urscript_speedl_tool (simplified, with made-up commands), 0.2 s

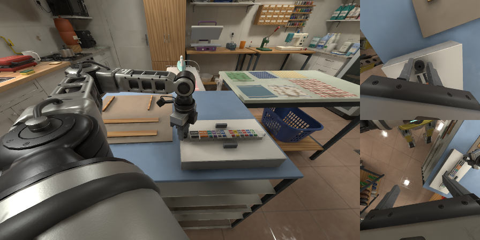R 206 -17 43, 0 100 0, -67 0 74, 110. L 15 347 340, 0 100 0, 49 0 87, 35. Base. Head 48 39. Camera 426, 0 63 78, 100 0 0

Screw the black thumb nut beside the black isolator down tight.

right: speedl(in_tool([0.000, 0.000, 0.000, 0.00, 0.00, 0.00]), a=5)
right: rq_move(0)
left: speedl(in_tool([0.002, -0.009, 0.002, 0.00, 0.01, -1.78]), a=5)
left: rq_move(163)
set_base([0.000, 0.000, 0.00])
set_head([0.00, 0.00])
